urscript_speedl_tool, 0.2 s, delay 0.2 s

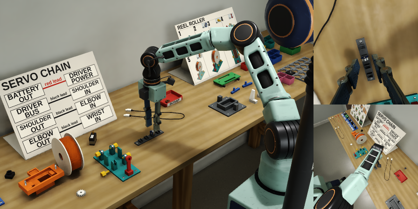R -13 932 1413, 1 100 -1, 67 -2 -74, 34. Camera 995, 0 51 86, 100 0 0

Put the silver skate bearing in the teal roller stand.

speedl(in_tool([0.005, -0.008, 0.047, 0.00, 0.00, 0.02]), a=5)
rq_move(192)
